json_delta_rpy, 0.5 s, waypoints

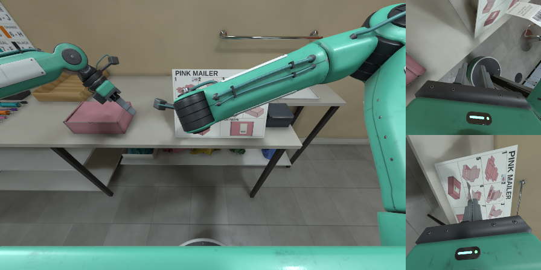R 549 21 218, 81 1 -59, 59 0 81, 0. L 577 268 191, 1 -50 -86, -71 -61 35, 30. Base. Head 0 47. Camera 135 2 534, 68 0 -73, 0 -100 0

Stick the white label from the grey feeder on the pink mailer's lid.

{"right": {"position": {"x": 0.7, "y": -1.2, "z": -0.4}, "rotation": {"roll": -0.1, "pitch": 0.0, "yaw": -0.2}}, "left": {"position": {"x": 0.3, "y": -1.2, "z": 0.1}, "rotation": {"roll": 0.2, "pitch": 0.0, "yaw": 0.0}}, "base": {"forward": 2.7, "left": 57.9, "turn_left": -0.1}}
